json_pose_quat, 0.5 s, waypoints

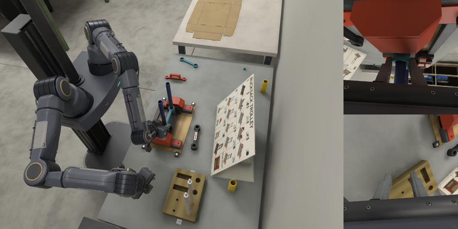R 505 -381 153, 4 38 -92, 38 85 37, 36. L 458 -57 93, 15 76 -64, -98 19 0, 32. Base. Camera 787 -667 1095, -25 54 -80, 95 30 -10
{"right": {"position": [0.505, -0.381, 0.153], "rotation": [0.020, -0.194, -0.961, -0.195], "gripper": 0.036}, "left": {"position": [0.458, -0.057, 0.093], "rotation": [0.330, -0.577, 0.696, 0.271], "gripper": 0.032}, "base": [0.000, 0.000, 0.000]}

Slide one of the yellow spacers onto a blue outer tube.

{"left": {"position": [0.457, -0.057, 0.091], "rotation": [0.329, -0.577, 0.697, 0.271], "gripper": 0.046}}
